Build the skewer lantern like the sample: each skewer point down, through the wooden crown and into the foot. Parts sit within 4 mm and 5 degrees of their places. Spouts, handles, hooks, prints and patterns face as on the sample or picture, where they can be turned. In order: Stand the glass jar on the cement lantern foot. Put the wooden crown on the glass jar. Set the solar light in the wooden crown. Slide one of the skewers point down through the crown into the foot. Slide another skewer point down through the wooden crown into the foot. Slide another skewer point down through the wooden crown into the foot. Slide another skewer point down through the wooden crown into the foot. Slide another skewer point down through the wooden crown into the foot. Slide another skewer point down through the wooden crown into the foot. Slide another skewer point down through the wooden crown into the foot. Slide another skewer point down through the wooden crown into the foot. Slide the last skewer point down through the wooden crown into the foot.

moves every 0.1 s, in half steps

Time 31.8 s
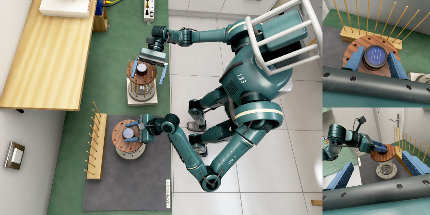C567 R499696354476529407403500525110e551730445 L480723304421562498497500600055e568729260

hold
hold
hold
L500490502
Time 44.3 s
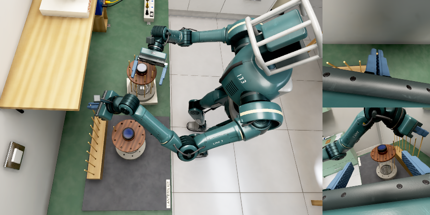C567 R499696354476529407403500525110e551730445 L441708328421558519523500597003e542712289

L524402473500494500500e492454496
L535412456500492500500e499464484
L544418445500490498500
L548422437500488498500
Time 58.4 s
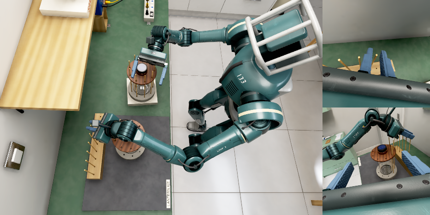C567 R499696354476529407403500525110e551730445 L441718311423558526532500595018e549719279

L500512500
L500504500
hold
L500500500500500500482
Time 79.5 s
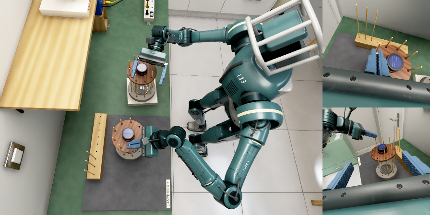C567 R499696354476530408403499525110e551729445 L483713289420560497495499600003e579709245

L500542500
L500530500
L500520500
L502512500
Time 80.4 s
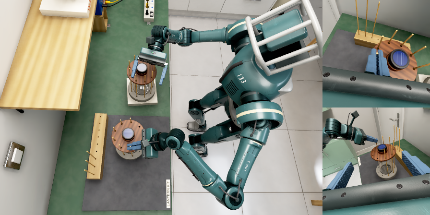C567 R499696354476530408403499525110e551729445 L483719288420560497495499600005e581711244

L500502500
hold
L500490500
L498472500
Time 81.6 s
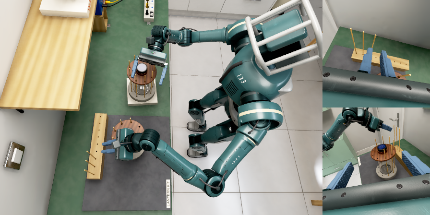C567 R499696354476530408403499525110e551729445 L458711285420559498496499600019e563710257

L417502489498500504500
L435502490
L460502493
L482500497
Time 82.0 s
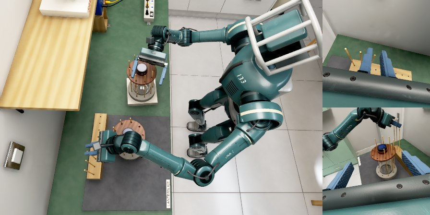C567 R499696354476530408403499525110e551729445 L444711283419559498496499600019e554708265

hold
hold
hold
hold
L498510500
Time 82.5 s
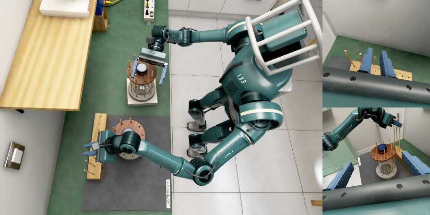C567 R499696354476530408403499525110e551729445 L443711283419558497496499600019e554708265

L494522500
L492532499
L492536499
L496534500
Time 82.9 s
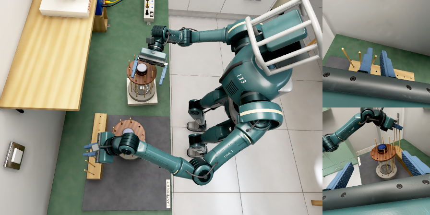C567 R499696354476530408403499525110e551729445 L442717283419558497496499600019e554711266

L498524500
L500512500
hold
hold
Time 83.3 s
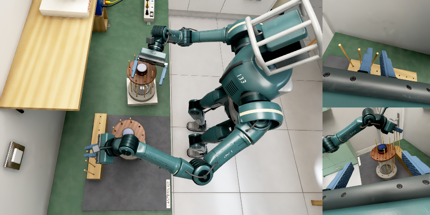C567 R499696354476530408403499525110e551729445 L441720283419558497496499600019e555712266

L500498500500500500481
hold
hold
hold
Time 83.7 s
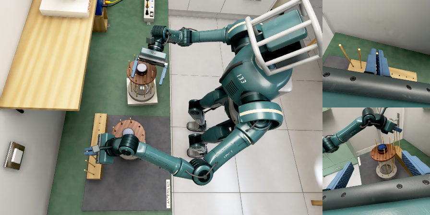C567 R499696354476530408403499525110e551729445 L441720283419558497496499600003e555712266

L500496500
L502478500
L502452500
L504420500
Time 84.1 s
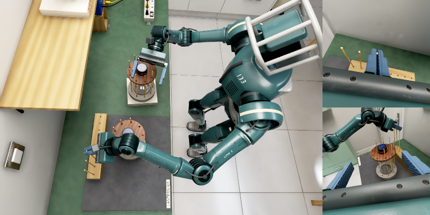C567 R499696354476530408403499525110e551729445 L442715283419558497496499600003e554710266

L506400500
L518394501500502500500
L532398502500504500500
L548402501500506500500
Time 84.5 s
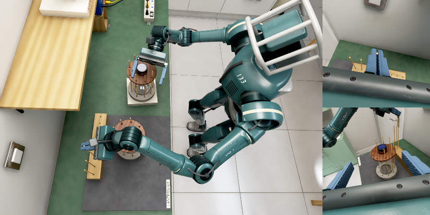C567 R499696354476530408403499525110e551729445 L445694283419558499498499600003e552700266

L560406504500508498500
L566412506500508498500
L565412512500508498500
L562416526500508498500
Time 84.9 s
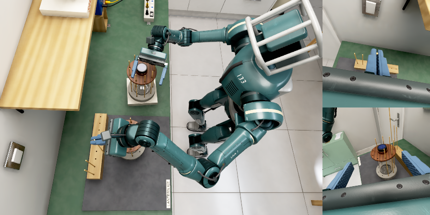C567 R499696354476530408403499525110e551729445 L459674285419559503503499600003e555693263

L557422542500508498500
L558434560500508498500
L562452570500508498500
L571472575500508498500
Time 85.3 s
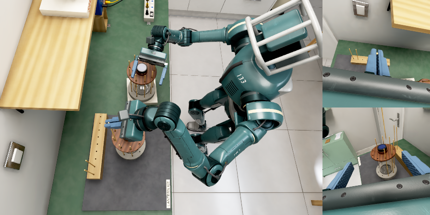C567 R499696354476530408403499525110e551729445 L472660296420560508509499600003e554686264

L579488575500508498500
L578504571500506498500
L570516563500506498500
L547536545502506498500
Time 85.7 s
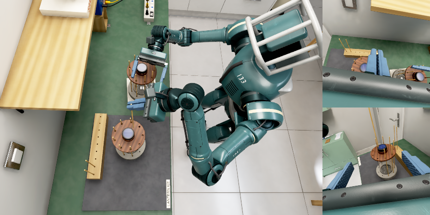C567 R499696354476530408403499525110e551729445 L486659310421560511513499599003e554686264

L526548526
L509546511
L504532502
L500518500
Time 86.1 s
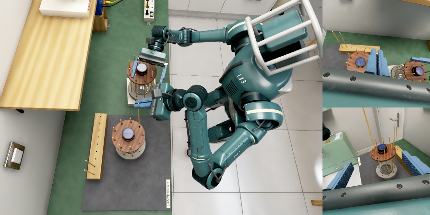C567 R499696354476530408403499525110e551729445 L492669315421560513515498599003e556691262

L500506500
hold
hold
L500504500
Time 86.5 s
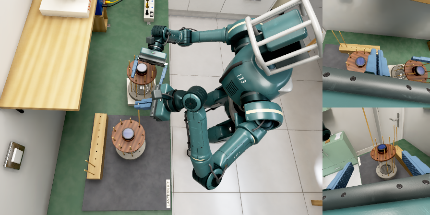C567 R499696354476530408403499525110e551729445 L492669315421560513515498599003e556691261

L500510500
L500526500
L500542500
L500566500498500500500
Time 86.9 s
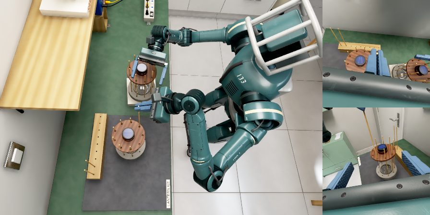C567 R499696354476530408403499525110e551729445 L492675315421560513515498599003e557694260

L500584498
L500596500
L500598500
L502598500
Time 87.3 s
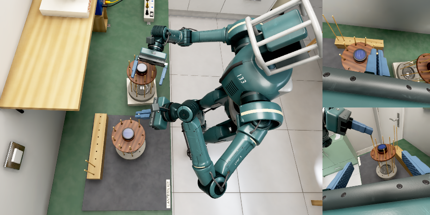C567 R499696354476530408403499525110e551729445 L491696315421560512515500599003e564704254

L502598500
L500584500
L500568500
L500552500
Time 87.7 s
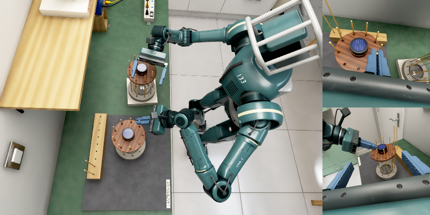C567 R499696354476530408403499525110e551729445 L492713315421560512515500599003e570712251

L500542500
L500528500
L500520500
L500512498
